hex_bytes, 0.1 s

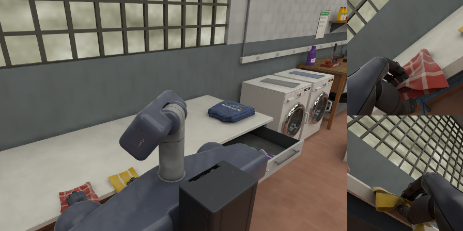R -221 808 966, -59 31 75, -19 -95 24, 3, tips 16 38 124, 21 57 126, 4 56 125, -12 52 122, -27 52 109. L -430 814 841, -37 80 47, 50 59 -63, 47, tips 15 -16 124, 21 -78 125, 4 -79 126, -13 -76 122, -28 -77 109. Base. Camera 1611, 0 40 92, 100 0 0

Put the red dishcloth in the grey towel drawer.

800800800800800800FFF8008008008008008008008008008008008008008008008007FB7F67C67FB8049038008008008007EA7F08007E77FD80081D8007FF811800800800800
